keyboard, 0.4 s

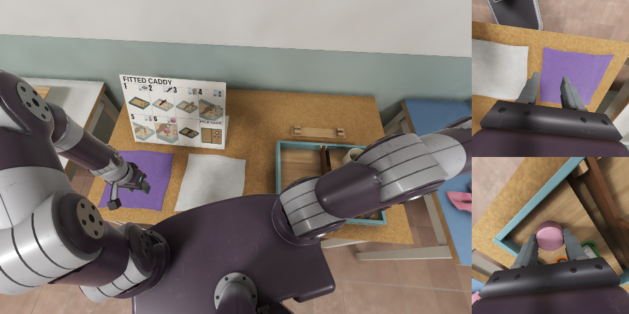R 474 817 207, 0 100 1, -83 0 56, 50. L -326 700 227, 0 100 0, -99 0 14, 44. Base. Camera 879, 0 90 44, 100 0 0

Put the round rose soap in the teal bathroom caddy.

R> a1 f10 x10
